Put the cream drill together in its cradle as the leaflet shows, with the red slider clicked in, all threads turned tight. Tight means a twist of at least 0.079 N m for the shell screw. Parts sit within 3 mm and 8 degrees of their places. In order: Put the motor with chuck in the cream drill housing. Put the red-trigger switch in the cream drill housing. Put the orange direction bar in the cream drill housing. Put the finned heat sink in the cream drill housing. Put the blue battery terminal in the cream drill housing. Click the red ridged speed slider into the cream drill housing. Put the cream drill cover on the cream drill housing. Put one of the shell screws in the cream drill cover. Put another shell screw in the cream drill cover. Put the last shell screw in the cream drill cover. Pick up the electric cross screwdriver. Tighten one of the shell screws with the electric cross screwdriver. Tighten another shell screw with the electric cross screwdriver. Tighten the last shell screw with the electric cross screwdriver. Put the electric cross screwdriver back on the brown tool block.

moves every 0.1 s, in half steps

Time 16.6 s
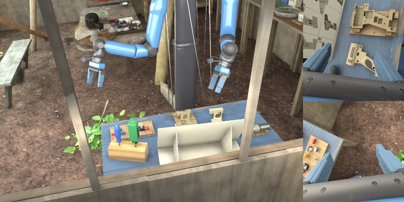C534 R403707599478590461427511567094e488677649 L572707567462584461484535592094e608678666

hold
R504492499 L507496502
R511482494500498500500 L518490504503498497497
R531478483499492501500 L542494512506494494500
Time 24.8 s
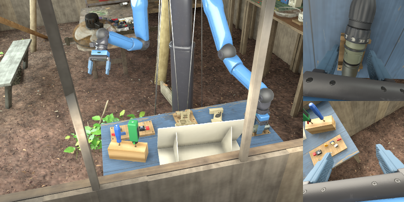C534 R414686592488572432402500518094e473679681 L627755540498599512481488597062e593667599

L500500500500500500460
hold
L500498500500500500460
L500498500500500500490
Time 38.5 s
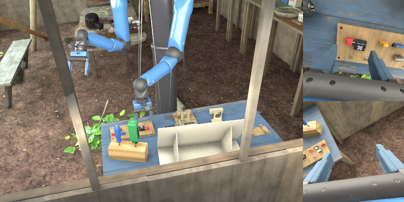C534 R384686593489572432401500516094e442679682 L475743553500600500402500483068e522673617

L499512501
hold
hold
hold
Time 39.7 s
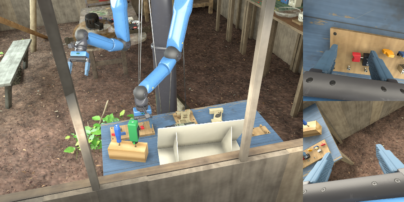C534 R384686593489572432401500516094e442679682 L474753551500600500402500483068e520672613

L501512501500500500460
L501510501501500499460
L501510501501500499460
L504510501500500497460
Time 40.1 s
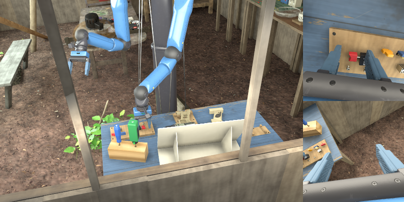C534 R384686593489572432401500516094e442679682 L474753551498600500402498483045e520672613

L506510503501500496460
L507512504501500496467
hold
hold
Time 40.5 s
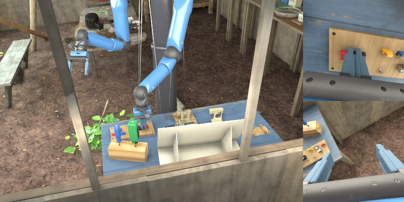C534 R384686593489572432401500516094e442679682 L474753551499600500402499483000e520672613

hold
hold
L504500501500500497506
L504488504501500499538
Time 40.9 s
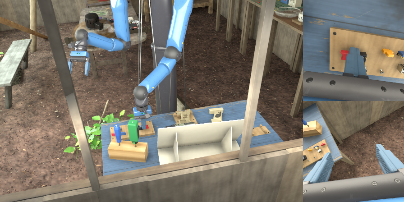C534 R384686593489572432401500516094e442679682 L474753552500600500402500483000e520672613

L500472506500496500500
L496462510500492500540
L494466514500492500540
L496474513500492500540
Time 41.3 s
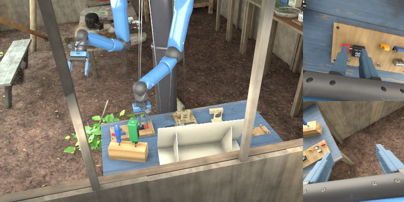C534 R384686592489572432401500516094e442679682 L474746553499600500402499478035e521673616

L498486507500494500534
L499496501
hold
hold
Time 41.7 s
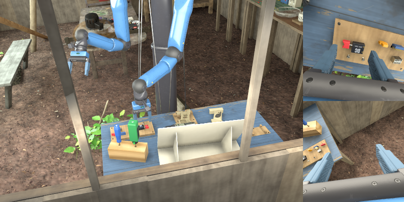C534 R384686593489572432401500516094e442679682 L473745554499600500403499476069e522673617

hold
hold
hold
hold
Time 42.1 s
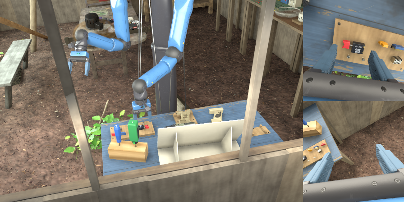C534 R384686593489572432401500516094e442679682 L473745554499600500403499476069e522673617

hold
L499502499
hold
hold
L499498501
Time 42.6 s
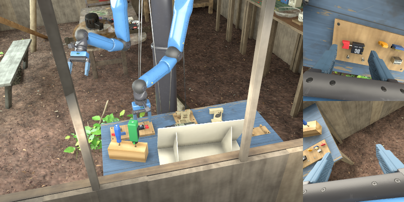C534 R384686593489572432401500516094e442679682 L473745554499600500403499476069e522673617

hold
L501504501
L501514501
L501524501
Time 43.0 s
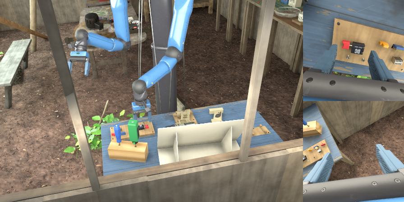C534 R384686593489572432401500516094e442679682 L473746554499600500403499476069e521673617

L501530501
L501530501
L500526500
L500520500
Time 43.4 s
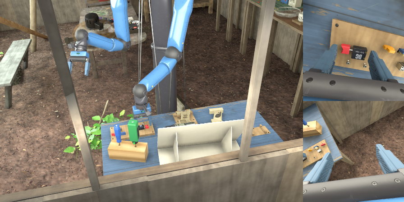C534 R384686593489572432401500516094e442679682 L473752555499600500403500476069e521673616

L500512500
L500506500
hold
hold
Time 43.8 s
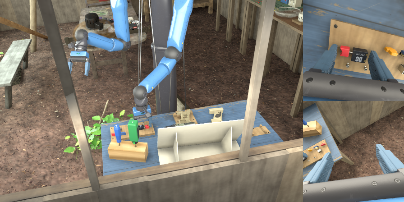C534 R384686593489572432401500516094e442679682 L473755555499600500403499476069e520673615

L500498500500500500460
L501498501500500500460
L500500500500500500460
hold
L500500500500500500460
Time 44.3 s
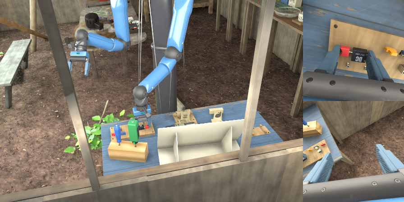C534 R384686593489572432401500516094e442679682 L473755555499600500403499476058e520673615

L500500500499500499490
L500500500499500499490
L501500501500500500490
hold
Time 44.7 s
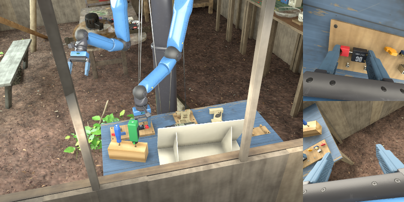C534 R384686593489572432401500516094e442679682 L473754555500600500403500476058e520673615

L500500500
hold
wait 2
L500486500
L501470501500498500500
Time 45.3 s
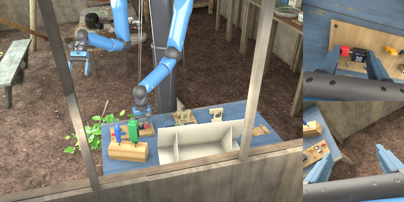C534 R384686593489572432401500516094e442679682 L473753554500600500403500476058e521673616

L507456499500488500500
L516448496500476500500
L527448496499458501500
L534454495499442501500
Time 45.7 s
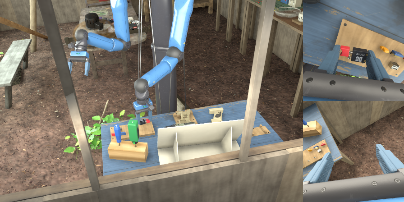C534 R384686593489572432401500516094e442679682 L476743554499600499409499458058e524674619

L535460496500436503500
L534464498499436504500
L533470499497436503500
L531472500497436503500
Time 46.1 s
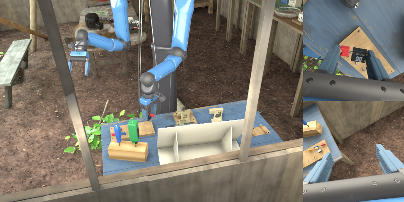C534 R384686593489572432401500516094e442679682 L484735553497600496440496420058e529676623

L533474502499436504500
L533476502500436503500
L531480503501436504500
L531482503501436504500
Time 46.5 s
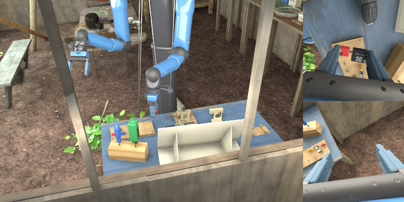C534 R384686593489572432401500516094e442679682 L490730554497600494479494402058e532677627

L532486505500436503500
L532490505500436503500
L534492503501436504500
L534496503501436504500
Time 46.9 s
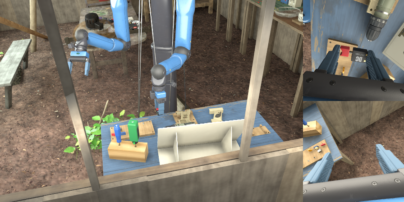C534 R384686593489572432401500516094e442679682 L497727554497600493528494404058e535678630

L535500502501436504500
L537504503503436503500
L537508503503436503500
L538512502503436503500
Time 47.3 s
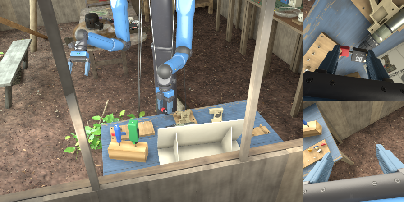C534 R384686593489572432401500516094e442679682 L506728555498600493575497434058e537679633

L542516503504436501500
L545522503506436500500
L547528505506436500500
L548534506506436500500
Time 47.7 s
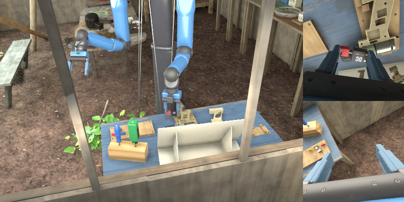C534 R384686593489572432401500516094e442679682 L516733556499600496597500477058e539679635

L548540506504440499500
L544546508504446499500
L532540507504462499500
L518530504503482500500
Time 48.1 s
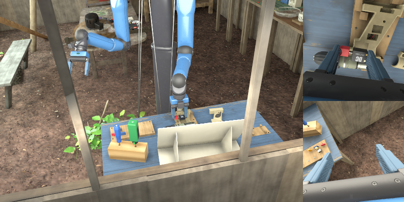C534 R384686593489572432401500516094e442679682 L525742557501600500599499516058e540679636

L507516502500492500500
hold
hold
hold
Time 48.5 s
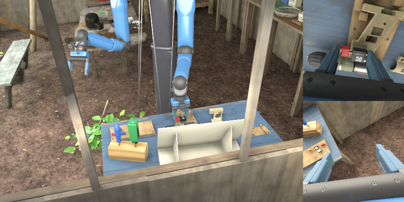C534 R384686593489572432401500516094e442679682 L526744558501600500598499520058e540679636

L500502503494502503500
L501506504487502507500
L501506504483500508500
L501506504484500507500
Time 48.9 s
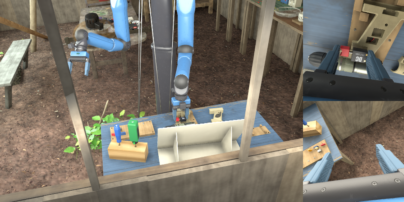C534 R384686592489572432401500516094e442679682 L526745558497600492598505519058e541679641

L500506503491500506500
L500506500497500503500
L500506500
L500506500
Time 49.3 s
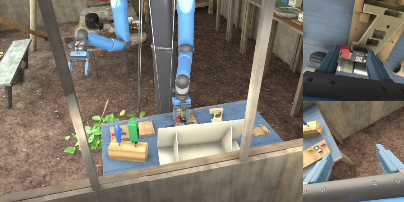C534 R384686593489572432401500516094e442679682 L526747558494599488598508519058e541679644

hold
L501500501
L501500504501500499500
L501500504506500497500
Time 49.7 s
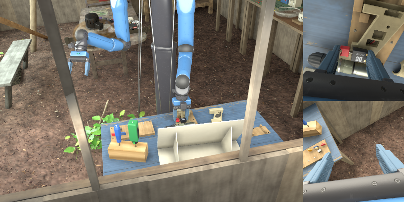C534 R384686593489572432401500516094e442679682 L526747559495599489598507519058e541679644

L500502500511500494500
L500504500517500492500
L499506501514500492500
L499504501509500494500
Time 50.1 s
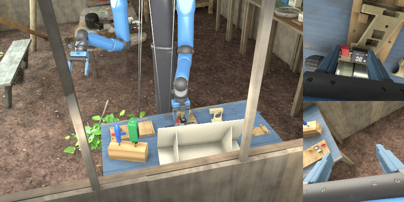C534 R384686592489572432401500516094e442679682 L526748558500600498598500519058e540679638

L499504501
L500504500
L500504500
hold
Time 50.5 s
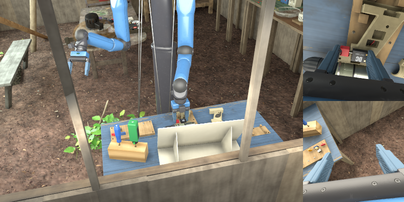C534 R384686593489572432401500516094e442679682 L526749558501600500598499519058e540679636

hold
hold
L500500500500500500510
hold
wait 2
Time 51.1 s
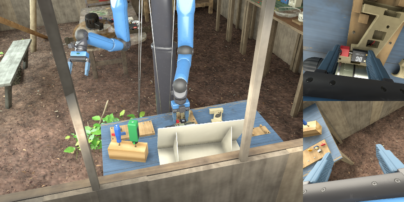C534 R384686593489572432401500516094e442679682 L526749558501600500598499519060e540679636

hold
hold
L500492500
L500476500
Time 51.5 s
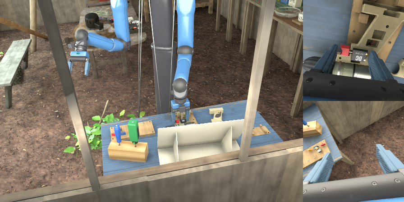C534 R384686593489572432401500516094e442679682 L526748558501600500598499519068e540679636

L494460500501506499500
L489446500500516497500
L479446495499532493494
L468454493497552489500
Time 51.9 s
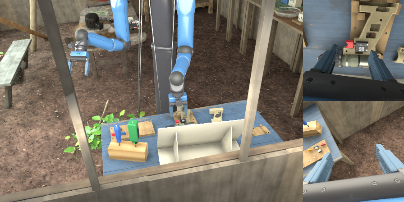C534 R384686593489572432401500516094e442679682 L524739558503600499600497506068e540679637

L459464492499562487488
L458472494497564486500
L458474491497566486495
L458476491499566484500
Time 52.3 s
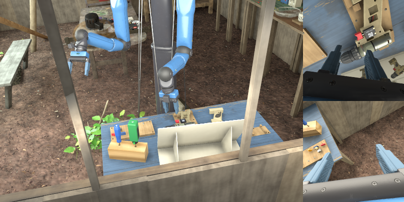C534 R384686593489572432401500516094e442679682 L515732556512599493590486459051e538679634

L458476491499564484495
L459478492499564484500
L458476491497564483495
L456476490496564482500
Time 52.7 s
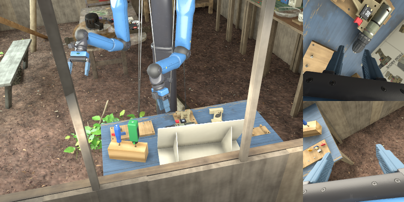C534 R384686593489572432401500516094e442679682 L504726554520596482552474418041e535678632

L456476490497564480496
L458474491499562479500
L456472490499562479495
L453472490497562477500
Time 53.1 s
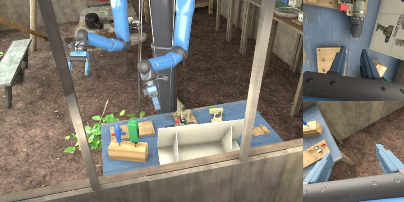C534 R384686593489572432401500516094e442679682 L494720551524592470503469405032e531678630

L452472488496562476500
L451470487496562476500
L449470488496562473500
L449468488495560472500
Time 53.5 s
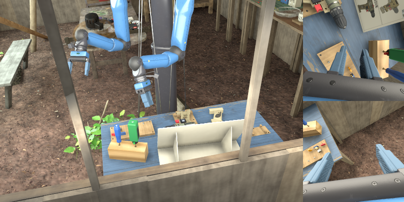C534 R384686593489572432401500516094e442679682 L485714549525587458459470414032e527677629

L446464488493558473497
L445464487492558472497
L442464487491558467497
L438462485489558466500
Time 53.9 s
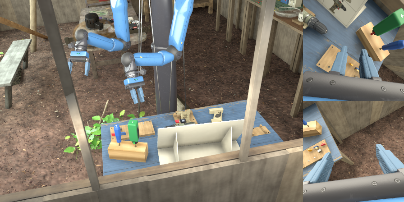C534 R384686593489572432401500516094e442679682 L471705546521577440417482447029e522676628

L438464485488554467500
L439470487488550470500
L449484491489540474500
L466502494493526484500
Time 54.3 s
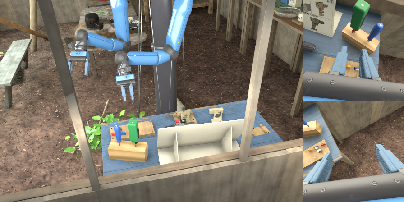C534 R384686593489572432401500516094e442679682 L459700543515569429403498477029e517675627

L483508494496514493500
L494506497
hold
L501500501
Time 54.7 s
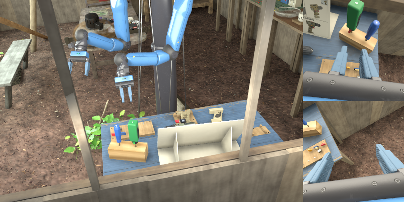C534 R384686593489572432401500516094e442679682 L457702543513567427401500483029e517675627

hold
hold
R500500500
R500508500e500508500 L500508500e500508500
R500520500e500520500 L500520500e500522500
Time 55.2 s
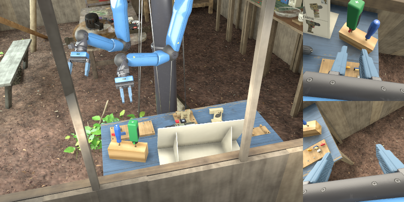C534 R384686593489572432401500516094e442680682 L457702543513567427401500483029e517675627

R500534500e500534500 L500534500e500534500
R500544500e501540501 L500544500e501540501
R500550500e504542504 L500550500e501542501
R500548500e503540503 L500548500e501542501
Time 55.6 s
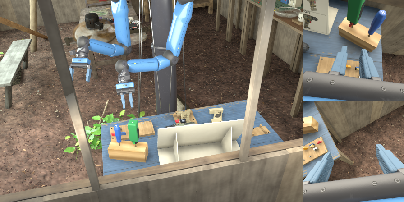C534 R384697593489572432401500516094e442688683 L457713543513567427401500483029e517683627

R501542501e501540501 L500542500e501540501
R501538501e500540500 L501538501e500540500
R500536500e499540499 L501536501e500540500
R500538500e499540499 L500538500e500540500
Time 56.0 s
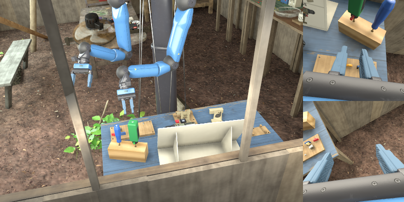C534 R384706593489572432401500516094e443697683 L457722543513567427401500483029e517692627

R500538500e500540500 L499540499e500540500
R500538500e500540500 L500538500e500540500
R500538500e499540499 L500538500e500540500
R500532500e497540497 L500532500e500540500
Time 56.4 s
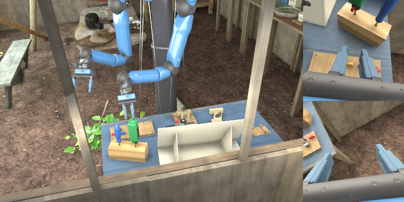C534 R384714593489572432401500516094e442706683 L457730543513567427401500483029e517701627

R500520500e494534494 L500520500e499534499
hold
hold
hold
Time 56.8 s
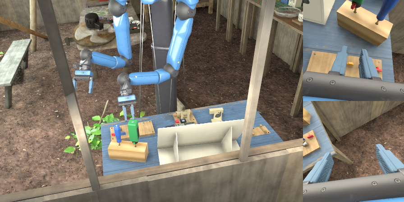C534 R384716593489572432401500516094e442710682 L457732543513567427401500483029e517705627

L501500501
hold
L500506500
L499520501
L499530501
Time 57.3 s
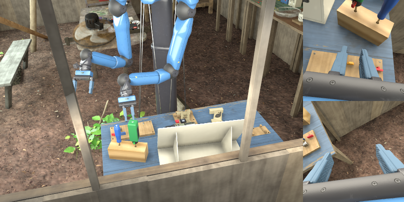C534 R384716593489572432401500516094e442710682 L457734543513567427401500483029e517705627

L499534501
L499530501
hold
hold
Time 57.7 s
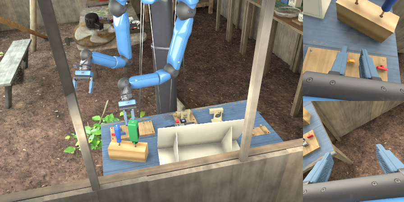C534 R384716593489572432401500516094e442710682 L457740543513567427401500483029e517706628

L500500500
hold
L500504500
L500510500500498500500
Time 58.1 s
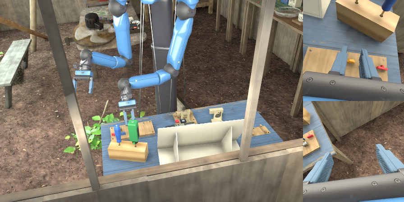C534 R384716593489572432401500516094e442710682 L457741543513567427402500483029e517706628

L499520499
L499530499499498501500
L500534500
L500530500
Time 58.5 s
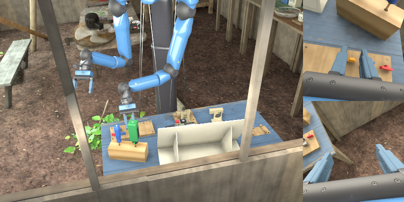C534 R384716593489572432401500516094e442710682 L457746543514567427402500481029e517705627

L500522500
L500514500
L500508500
hold
